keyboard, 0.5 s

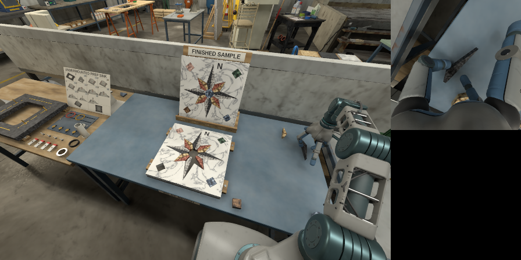R 605 650 488, 0 100 0, -94 0 35, 37, tips 0 -28 157, 124 0 138, 0 28 158, -124 0 138. Base. Camera 692, 0 73 68, 100 0 0

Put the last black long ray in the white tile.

> f13 x9 thumb 0 4 1 middle 0 -6 0
